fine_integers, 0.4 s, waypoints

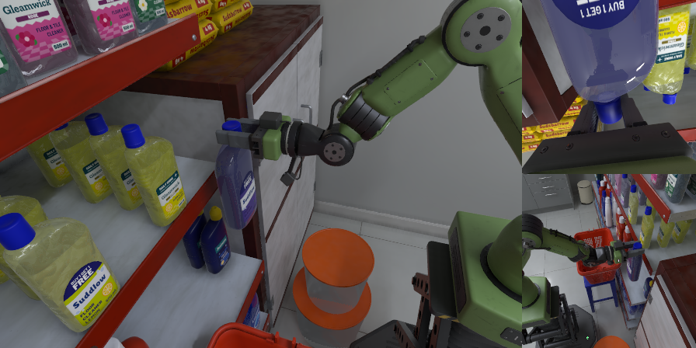R 7 -591 495, 0 -100 -1, 100 0 0, 40. Camera 502 -309 816, -72 -32 -61, -35 93 -7
666,-59062,49451,12156,12218,-12040,3968

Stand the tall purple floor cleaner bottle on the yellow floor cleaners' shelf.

747,-59872,61726,12113,12102,-12075,3006
